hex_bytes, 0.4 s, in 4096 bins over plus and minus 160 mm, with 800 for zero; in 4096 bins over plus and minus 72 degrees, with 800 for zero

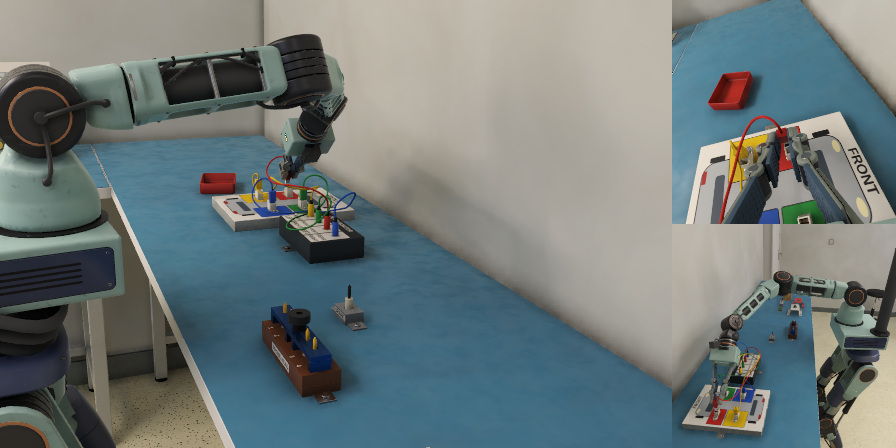R -95 391 1636, -28 66 70, 93 0 38, 13. Base. Camera 479, 1 30 95, 100 -2 0

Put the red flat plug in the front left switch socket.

7AF80684B800800800FFF800800800
